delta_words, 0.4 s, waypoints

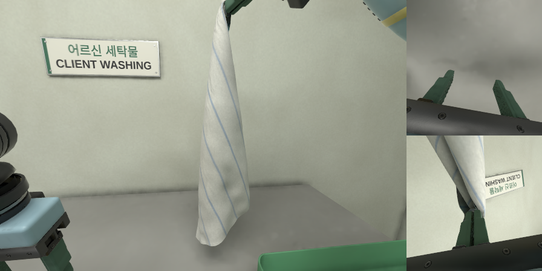R 62 -202 363, -57 17 80, -82 -1 -58, 2. L -242 240 171, -2 98 17, -100 0 -10, 70. Base. Head -6 12. Camera 433, 0 20 98, 100 0 0

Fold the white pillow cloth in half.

R near 1 tipaway 0 L near 1 B491565499 E500500
